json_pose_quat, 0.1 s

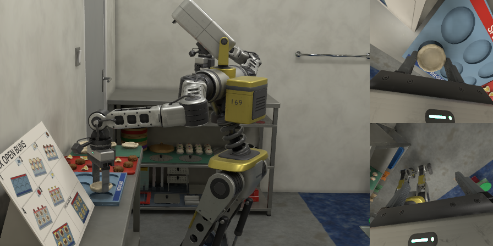R 275 -279 1134, 0 0 -100, -1 -100 0, 110. L 148 608 911, 0 0 -100, 89 -46 0, 65. Camera -813 1714 1429, 50 -84 -21, -86 -52 3
{"right": {"position": [0.275, -0.279, 1.134], "rotation": [0.001, -1.000, 0.004, 0.000], "gripper": 0.110}, "left": {"position": [0.148, 0.608, 0.911], "rotation": [0.000, 0.855, 0.519, 0.002], "gripper": 0.065}}

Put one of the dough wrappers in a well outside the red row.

{"right": {"position": [0.275, -0.279, 1.135]}, "left": {"position": [0.149, 0.607, 0.904], "rotation": [0.000, 0.855, 0.519, -0.002], "gripper": 0.064}}
